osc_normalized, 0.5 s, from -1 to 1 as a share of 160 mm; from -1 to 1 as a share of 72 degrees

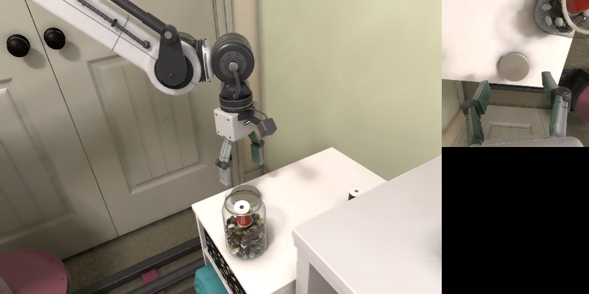R 725 -349 84, 0 0 -100, -97 -26 0, 84. Camera 467 -852 509, 33 78 -54, 89 -45 -10

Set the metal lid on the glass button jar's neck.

[0.004, 0.001, -0.113, 0.000, 0.000, 0.000, -0.33]
